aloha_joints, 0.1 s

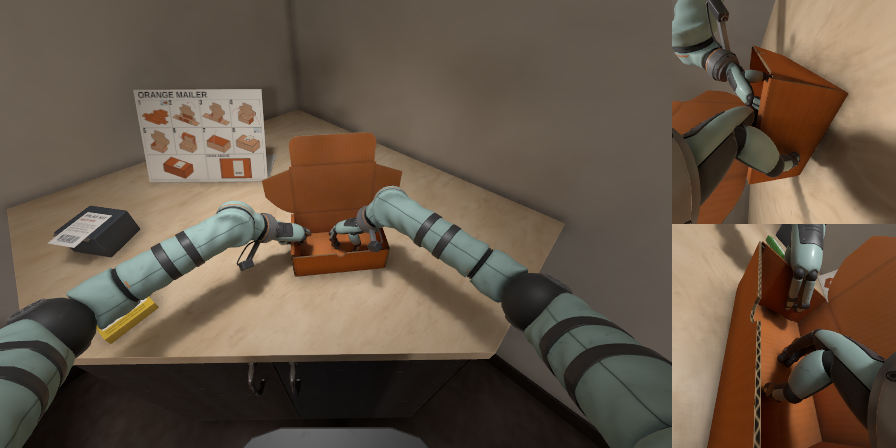R joints 57 25 -47 71 85 -69 0, 552 -26 15, 0 0 -100, 48 88 0, 35, tips 13 17 104, 18 63 105, 4 65 105. L joints 48 42 -47 91 77 -51 -31, 559 103 36, 50 2 -86, -15 99 -7, 10, tips 13 -26 102, 18 -47 105, 3 -49 104. Torso joints 319. Base. Head 0 41. Camera 101 -1 543, 72 0 -70, 0 -100 0
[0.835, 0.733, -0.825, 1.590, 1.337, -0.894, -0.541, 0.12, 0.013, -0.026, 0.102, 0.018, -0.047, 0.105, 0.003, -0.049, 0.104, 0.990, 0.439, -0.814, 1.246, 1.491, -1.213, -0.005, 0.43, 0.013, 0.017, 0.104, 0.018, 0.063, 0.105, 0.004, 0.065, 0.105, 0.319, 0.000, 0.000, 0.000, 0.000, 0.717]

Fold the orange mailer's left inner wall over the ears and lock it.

[0.844, 0.729, -0.834, 1.574, 1.327, -0.908, -0.530, 0.00, 0.015, -0.042, 0.097, 0.016, -0.026, 0.097, 0.004, -0.042, 0.102, 0.984, 0.428, -0.816, 1.222, 1.484, -1.200, -0.027, 0.52, 0.012, 0.013, 0.105, 0.018, 0.066, 0.105, 0.004, 0.067, 0.105, 0.318, 0.000, 0.000, 0.000, -0.001, 0.717]
